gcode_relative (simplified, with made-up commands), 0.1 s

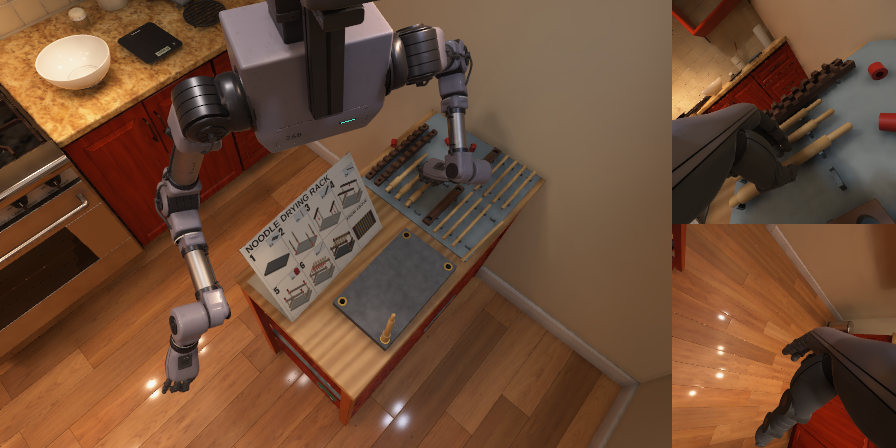R 299 -495 46, -40 -46 -79, 91 -8 -41, 96, tips 15 -12 123, 26 105 124, 5 106 125, -16 106 122, -40 102 103. L 4 403 43, -13 -6 -99, 90 42 -14, 19, tips 15 -30 124, 22 -64 125, 5 -64 125, -11 -40 66, -27 -38 59. Base. Camera 688 -205 1204, -47 19 -86, 36 93 0

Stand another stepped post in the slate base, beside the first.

T2 G91 G1 X0.1 Y0.3 Z-4.5 A0.0 B0.0 C0.0 S12.0
T2 M100 (thumb) 0.4 -6.5 -1.2
T2 M100 (index) -0.1 3.3 -0.4
T2 M100 (middle) 0.0 2.3 -1.4
T2 M100 (ring) 0.0 0.1 -1.4
T2 M100 (little) 0.0 0.0 -1.2
